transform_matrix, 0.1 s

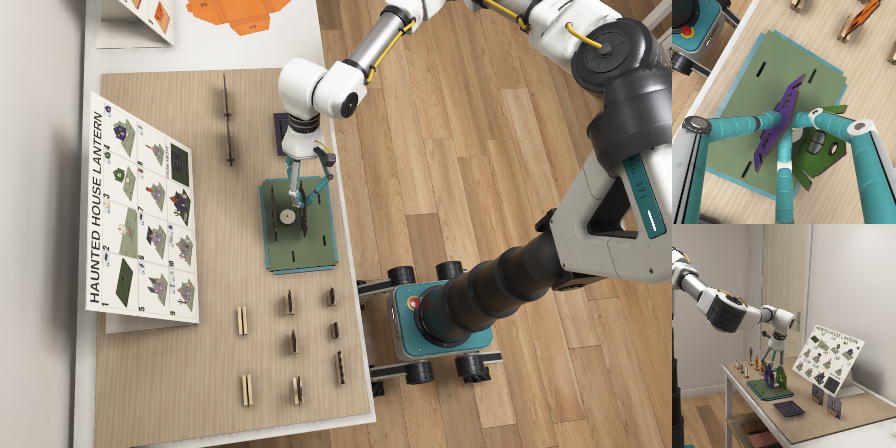R 456 -221 115, 0 42 -91, 100 -1 0, 0, tips 0 -8 199, 4 3 199, -4 3 199. Base. Camera 573 191 1174, -16 -31 -94, -98 13 12
matrix: 0.012 1.000 0.002 0.456 0.906 -0.012 0.422 -0.221 0.422 -0.004 -0.906 0.115; gripper: 0.000; thumb: 0.000 -0.008 0.199; index: 0.004 0.003 0.199; middle: -0.004 0.003 0.199
base: 0.000 0.000 0.000

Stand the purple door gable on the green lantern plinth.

matrix: 0.013 1.000 0.001 0.457 0.911 -0.012 0.412 -0.221 0.412 -0.004 -0.911 0.115; gripper: 0.008; thumb: 0.000 0.004 0.194; index: -0.011 -0.007 0.191; middle: 0.012 -0.007 0.191
